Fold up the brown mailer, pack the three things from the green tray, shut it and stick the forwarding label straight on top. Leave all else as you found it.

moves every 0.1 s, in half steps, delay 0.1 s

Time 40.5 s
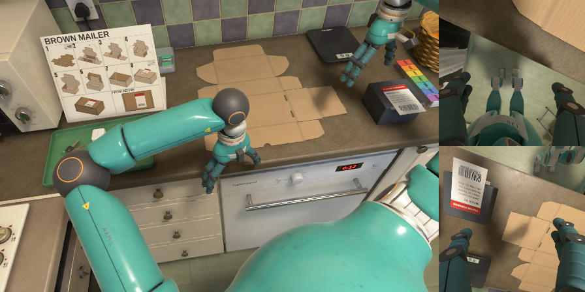C552 R589620406499600500413499451126t500425646i512574647m488574647e629577344 L498653348500600500587500549126t500575645i512426647m488426647e430604317

hold
B499500495
B497499482
B495497466
B493496451
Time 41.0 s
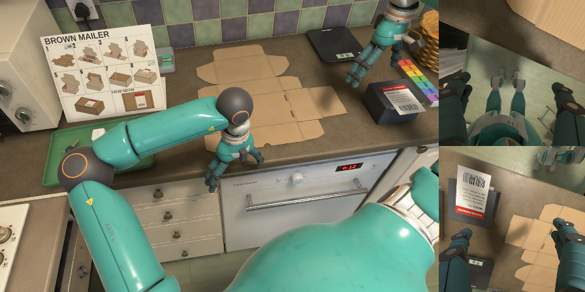C552 R597620402499600500410500456126t500425646i512574647m488574647e634577338 L503653349501600500590499544126t500575645i512426647m488426647e435604322

B491496441
B491496436
B491496435
B491496439
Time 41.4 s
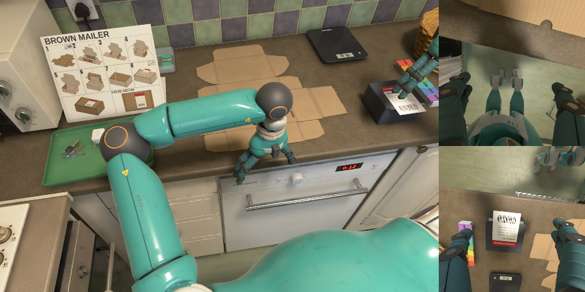C552 R626620385499600501403499474126t500425646i512574647m488574647e650577316 L524653351500600500597500526126t500575645i512426647m488426647e451604338

B492496448
B494497462
B497499478
hold
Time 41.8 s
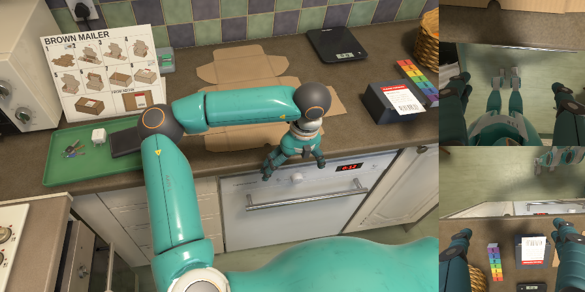C552 R643620371499600501401499486126t500425646i512574647m488574647e658577299 L538653350500600500599500514126t500575645i512426647m488426647e463604346

hold
hold
hold
hold
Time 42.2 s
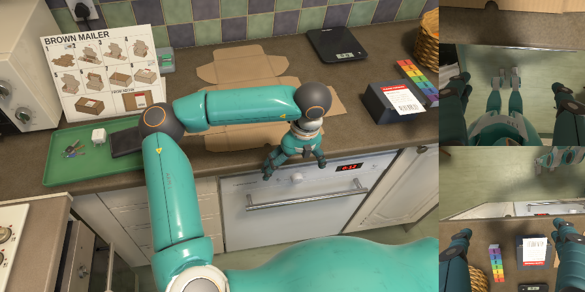C552 R643620372499600501401499486126t500425646i512574647m488574647e657577300 L537653351500600500599500514126t500575645i512426647m488426647e463604346

hold
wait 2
R502500500
R504500498500498502500
R508500498
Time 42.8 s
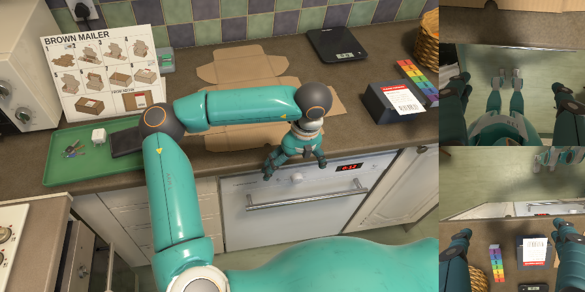C552 R643620372499600501401499486126t500425646i512574647m488574647e658577300 L537653351500600500599500514126t500575645i512426647m488426647e463604346

R512500497502496504500
R514500495502494504500
R516502493502494504500
R518502493502492506500
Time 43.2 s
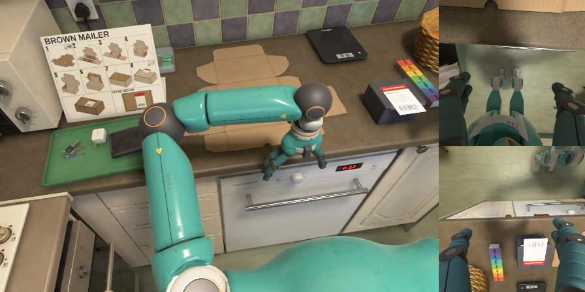C552 R646620371496600502402497482126t500425646i512574647m488574647e661580298 L537653351500600500599500514126t500575645i512426647m488426647e463604346

R518502493502490508500
R520506495502488508500
R520508495502486508500
R518510495503484510500e520526497
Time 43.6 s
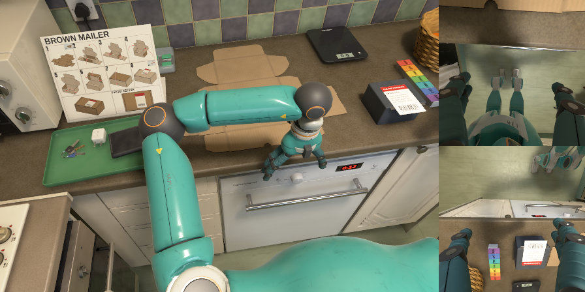C552 R650621370490599504404492474126t500425646i512574647m488574647e664583296 L537653351500600500599500514126t500575645i512426647m488426647e463604346

R516512495503482510500e522532501
R514514499503480510500e520530503
R510514499503478510500e518530505
R506516502503476510500e518532507
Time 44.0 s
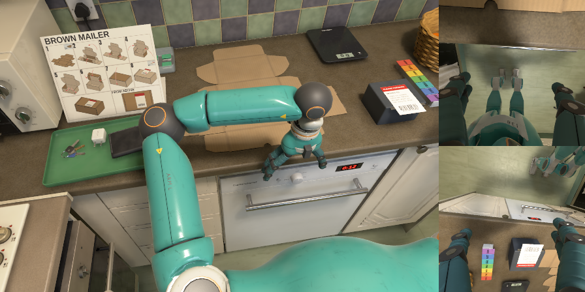C552 R653623369482598504410485460126t500425646i512574647m488574647e669590296 L537653351500600500599500514126t500575645i512426647m488426647e463604346

R502518506505474510500e517532511
R496518508505472510500e513532515
R492518508505470510500e511530519
R489514511505468510500e509528523
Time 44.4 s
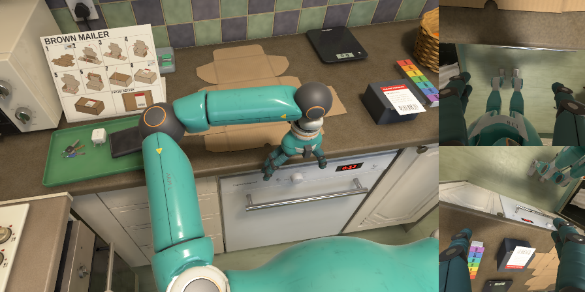C552 R652628370474596502421480442126t500425646i512574647m488574647e672597299 L537653351500600500599500514126t500575645i512426647m488426647e463604346

R485512513504466508500e506524526
R481512515504466506500e502520530
R477506517506466506500e500516530
R475502516506464504500e498512530
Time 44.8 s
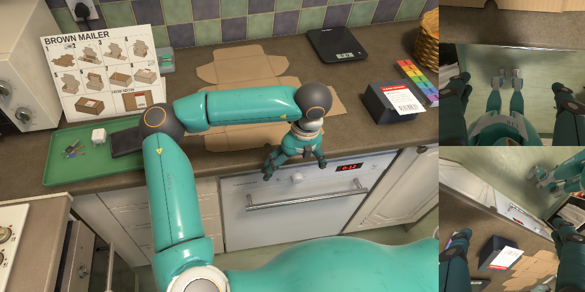C552 R649630373468595498441479422126t500425646i512574647m488574647e672602305 L537653351500600500599500514126t500575645i512426647m488426647e463604346

R475500516506464502500
R473496516506466502500
R473494514506466500500
R475490514508466500500e489496525
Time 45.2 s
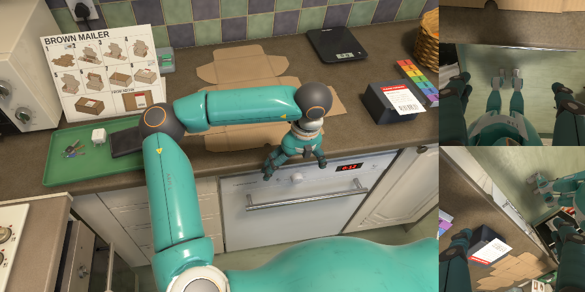C552 R643629376468594494464482408126t500425646i512574647m488574647e671603312 L537653351500600500599500514126t500575645i512426647m488426647e463604346

R475488512508468500500e487490521
R477484509508470498500e487486521
R477482509508472496500e487486521
R480482507506474496500e487484517
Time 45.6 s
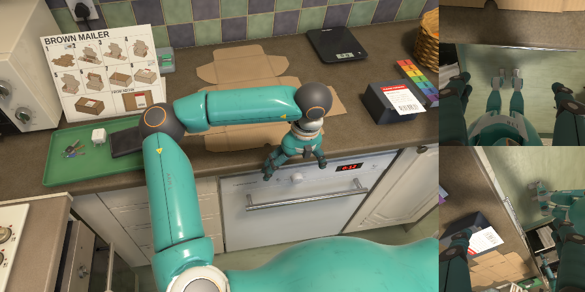C552 R637626379471595492487488402126t500425646i512574647m488574647e668600317 L537653351500600500599500514126t500575645i512426647m488426647e463604346

R484484505506476496500e489484515
R486482505506480496500e489484513
R488482503504482496500e489484511
R490484503504484496500e490488509
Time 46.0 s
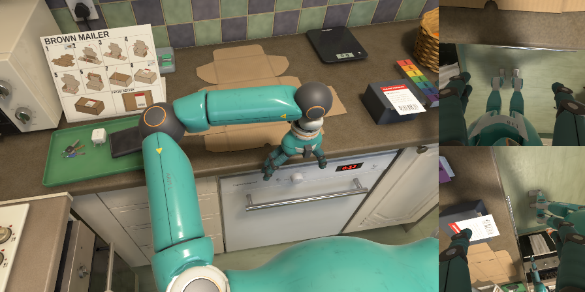C552 R634623380476597491504492400126t500425646i512574647m488574647e666597319 L537653351500600500599500514126t500575645i512426647m488426647e463604346

R492486502504486496500e492488504
R494490500504490496500
R496492500502492498500
R496494500502494500500
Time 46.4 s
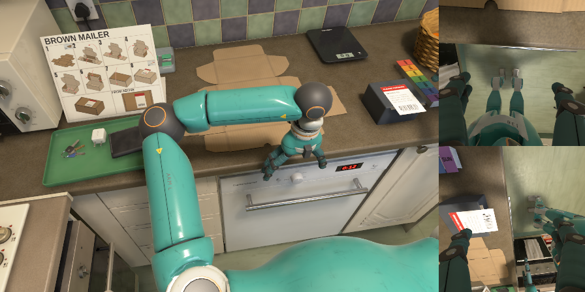C552 R633620380480598492513495401126t500425646i512574647m488574647e665595320 L537653351500600500599500514126t500575645i512426647m488426647e463604346

R498496500
hold
hold
hold
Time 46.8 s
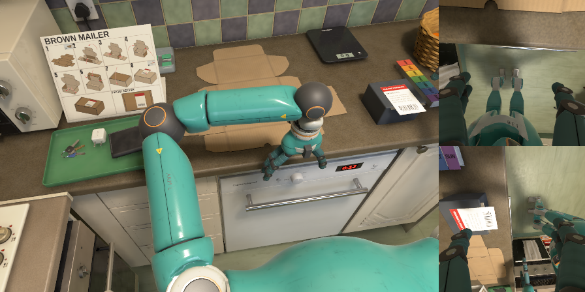C552 R632619380480598492515495401126t500425646i512574647m488574647e665595321 L537653351500600500599500514126t500575645i512426647m488426647e463604346

R463512526t500508500i500492500m500492500 L475494524498484498500t500492500i500509500m500509500
R427524552t500512500i500488500m500488500 L449490549496468496500t500488500i500512500m500512500
R412528563t500511500i500489500m500489500e453474555 L437490560496464496500t500489500i500511500m500511500
R414528563t500509499i500490499m500490499 L439488558496464496500t500491499i500511499m500511499
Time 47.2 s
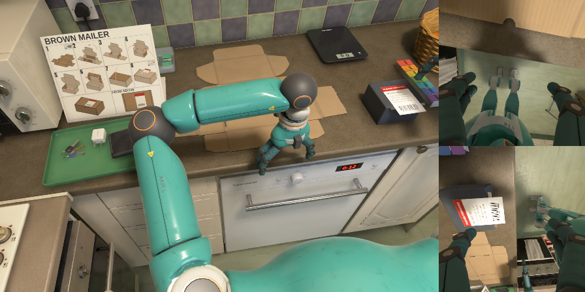C552 R620623390480598492515495401109t500436646i512562647m488562647e658591329 L528651359503600498595498532109t500564646i512437647m488437647e455605344

R417528559t500507500i500496500m500496500 L443486555496462498500t500493500i500511500m500511500
R419530559i500496500m500496500 L443488555496462498500t500494500i500511500m500511500
R417528561t500502502i500494501m500494501 L441488558496464496500t500494500i500512500m500512500
R417530561t500498500i500498500m500498500 L441488558496464496500t500493500i500512500m500512500
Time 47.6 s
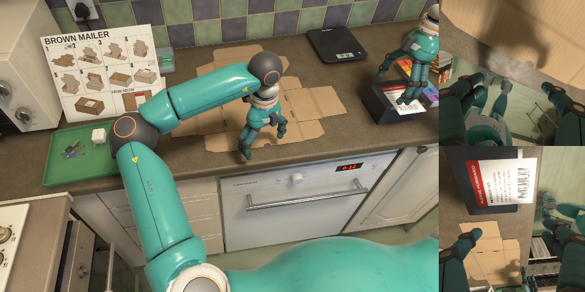C552 R601629403480598492515495401097t500442646i512556647m488556647e645589342 L516648372506600495582497558088t500556646i512451647m488451647e447606341

R421534561t500503500i500496500m500496500 L441488556496464498500t500492500i500505500m500505500
R426540563t500517500i500488500m500488500 L441490556496464498500t500492500i500504500m500504500
R430546564t500503500i500499500m500499500 L441490556496462498500t500491500
R432552564t500496499i500505500m500505500 L441492556496462498500t500501500i500503500m500503500
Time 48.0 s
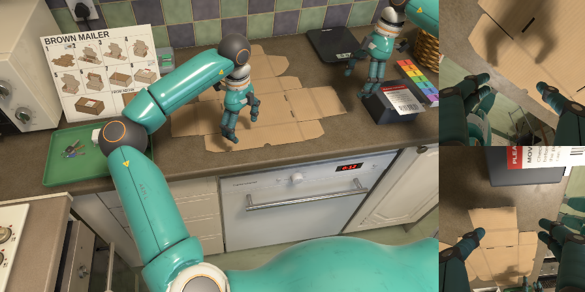C552 R584638417480598492515495401079t500452647i512548647m488548647e627593355 L503646384510599494562499579072t500547646i512458647m488458647e443606339

R434554564i500508499m500508499 L441494554496464496500t500490499i500512499m500512499
R440552562 L439496554498464496500t500497500i500501500m500501500
R464532538 L437500552498464498500
Ri500501500m500501500 L437502552496462498500t500501500
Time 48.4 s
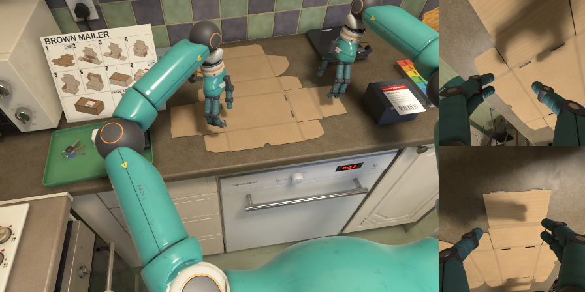C552 R572648429480598492515495401095t500443646i512556646m488556646e609601364 L489645396515599494538500593063t500542646i512462647m488462647e442607339

R502498500502500500500 L439504550496462498500
L439508548496464498500
L437512548496464498500
L437512548498464498500
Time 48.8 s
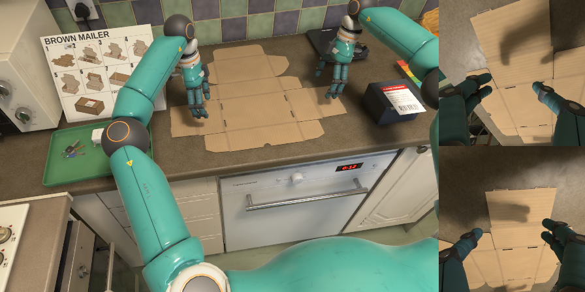C552 R572648429480598492515495401096t500443646i512556647m488556647e609601364 L475646407519598494510504599065t500542645i512460647m488460647e446608341

L446508541498468498500
L454506537498474498500
L460506532498478498500
L475504518500486500500
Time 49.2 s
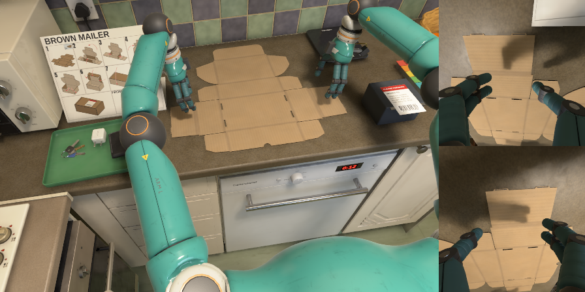C552 R572648429480598492515495401096t500443646i512556647m488556647e609601364 L464648416522597496489506599065t500542645i512460647m488460647e457608346

L492502504500494502500
hold
R500500500
R500504500 L500502502
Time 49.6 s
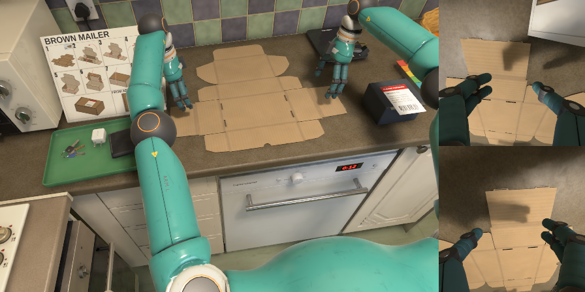C552 R572648429480598492515495401096t500443646i512556647m488556647e609601364 L463648416522598497486506599065t500542645i512460647m488460647e458608346

R498524500 L500526502
R496544500 L500550500
R494544502e502512504 L498550500
R496530500 L500534500
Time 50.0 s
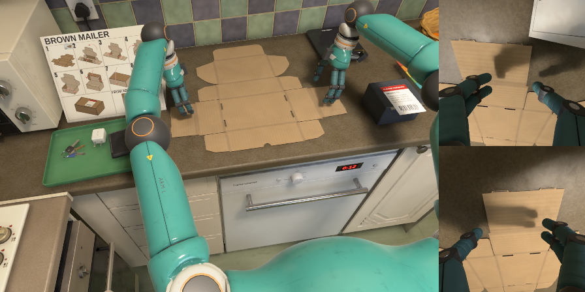C552 R571656429480598492515495401096t500443646i512556647m488556647e610603364 L463656417521598497486506599065t500542645i512460647m488460647e453613345

R500520498 L500522498
R502516498 L502516496
R503512480 L503512482
R506508460 L506512462t500499500e432500466
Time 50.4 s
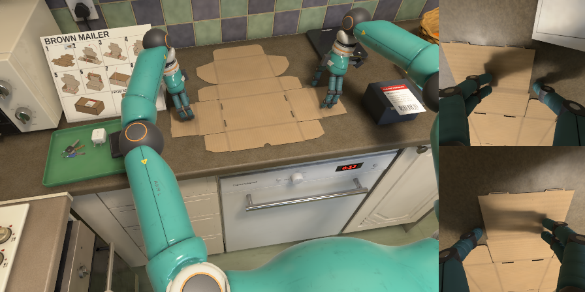C552 R571658427480598493515496401096t500442646i512555646m488556647e613603363 L464659415521598497486506599065t500543645i512462646m488460647e447615343

R509508445 L507512446i500496501e421500455
R510508439 L508512439t500498500i500494501e429498456
R510506439i500502500 L508512439i500493502
R508506439 L508512439t500498500i500491502
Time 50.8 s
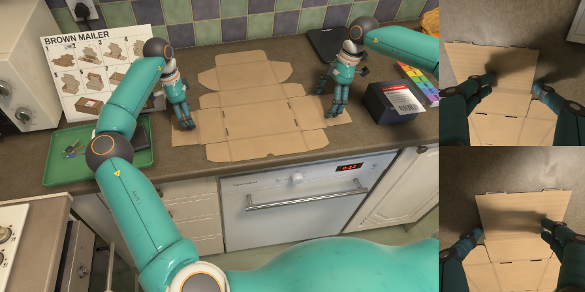C552 R573658415480598493515496401096t500442645i512555646m488556647e626598358 L465659403521598498486505599064t500543645i512464645m488460647e432613333

R508506439t500502500i500503500 L508512439i500490502
R508506439 L508512439t500498500i500489502
R508506439 L508512439i500489502
R510506439498500500500i500502501 L508512439i500489502
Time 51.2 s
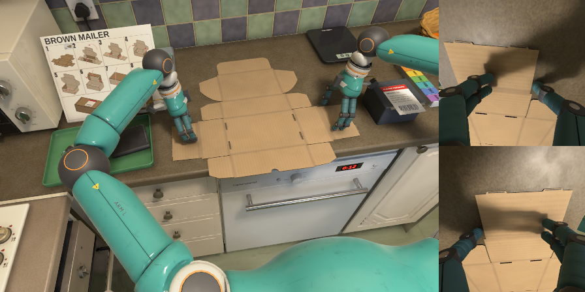C552 R575659402480598493515496401097t500443645i512556646m488556647e637595351 L467659390521598497486506599064t500542645i512462646m488460647e423612325

R510506439 L509512441i500489502
R508506439 L508512439i500489501
R508506439 L508512439t500501500i500489501
R508506439 L508512439i500489501
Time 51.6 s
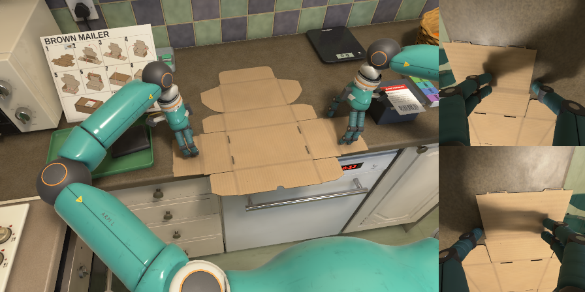C552 R577659389480598493515496401097t500442645i512557647m488556647e645594345 L469659377521598497486506599065t500542645i512458646m488460647e417611317

R507506457 L505512456
R503506482t500502501 Li500494501
Ri500500501 L500512496i500496501
Ri500500499 Li500497501
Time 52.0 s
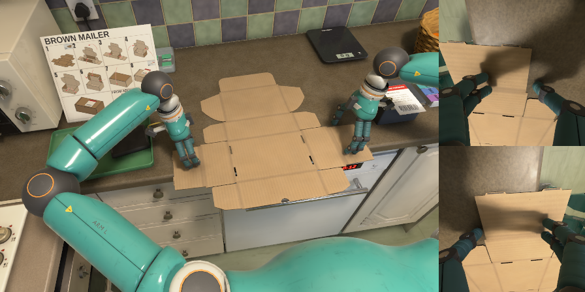C552 R578659384480598492515495401097t500443646i512557647m488556647e648594342 L470659372521598497486506599068t500542645i512454647m488460647e415611313

Rt500503500i500500499m500498500 Lt500503501i500495501m500496500
R500484502496502500500t500510500i500492500m500490500e496490498 L514494497t500512501i500486500m500488500
R498452504492508502500t500512500i500488500m500488500e492482496 L532470498502500498500t500518500i500480499m500485500
R495444512488514507500t500509500i500488500m500488500 L558462499i500490498
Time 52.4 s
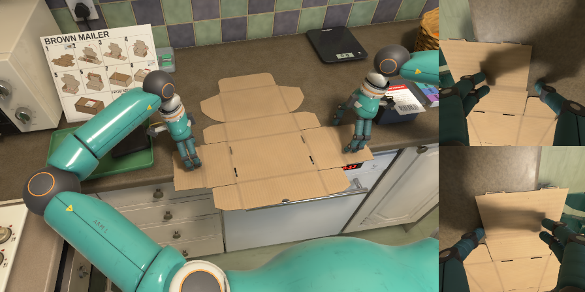C552 R577654384479597491512493401082t500451646i512551647m488549647e647592342 L473656371522598497486506599089t500553646i512442647m488450647e416610314

R493464516483522509500t500505500i500490500m500495500 L580478495502500498500t500505499i500500499
R491478521479526509500t500503500i500495500m500496500 L590492497502500498500i500505500e534488540
R489482521477526509500t500497500i500499500m500499500 L590496499502500496500t500498500
R489480519479526511500t500504500i500492500m500490500 L590494497
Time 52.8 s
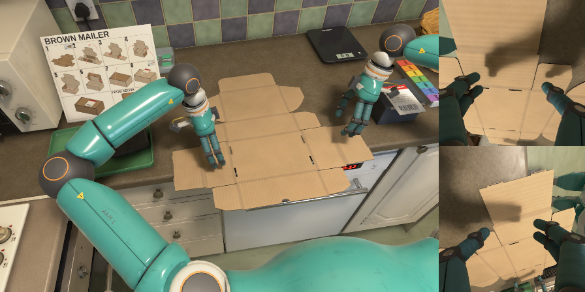C552 R575647388469593481495478402071t500455646i512542647m488543647e644592344 L492653370523597499486505599097t500557645i512442646m488444647e423608323

R489482519479526511500t500502500i500499500m500498500 L590494497502500498500
R491482519479528511500t500504500 L590494497502500498500i500501500
R491482521479528509500m500503500 L590496497502500496500
R491482521479526509500i500501500 L576506495
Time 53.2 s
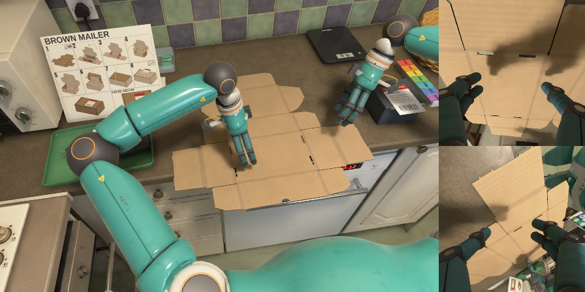C552 R573642392457586474478462410066t500458646i512541647m488540647e642593347 L512652370525597500486504599096t500557645i512443647m488444647e434607333

R489482519479526511500 L558520497502498498500
R489482517479526511500 L534530498
R491482517479526511500 L512536499
R491482519479528511500 L500534500
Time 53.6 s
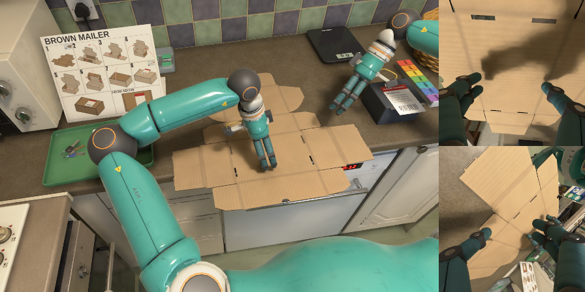C552 R570638396444577470465445424066t500458646i512541647m488541647e640595349 L520657369526597501485503599096t500557645i512444647m488444647e438609337

R489482519479528509500 L498526500
R491484519479526511500 L498518498506500500500
R491488519479526511500 L500516496512500501500e492494492
R493492516479526511500 L500516494516502503500
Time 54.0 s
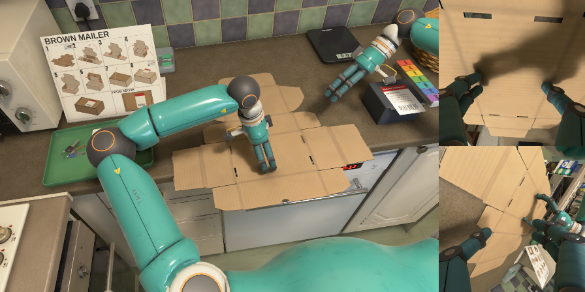C552 R568634400432567470457431442066t500458646i512541647m488541647e640597350 L520658369526596506485498599096t500557645i512443646m488444647e437609336

R495500514479526511500 L500516494518502505500
R497510512477528511500 L500516494520500505500i500501502
R497516510479528511500 L498516494520500503500
R498522508479526509500 L498516496520500503500
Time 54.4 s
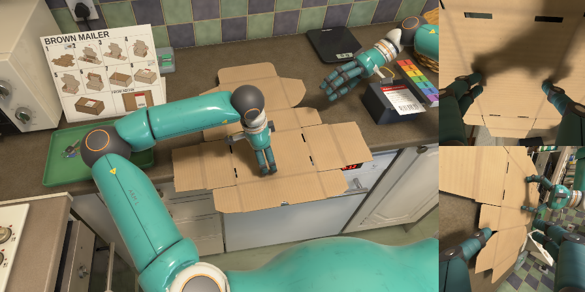C552 R567635402421556475453419465066t500458646i512541647m488541647e644600349 L521658368524595519486484598097t500558645i512444646m488444647e435607334

R500528508479526509500 L500516496520500505500t500498501
R500532508479526511500 L498518498514500503500
R500532506481526511500e521512487
R500536504484520507500e515508489
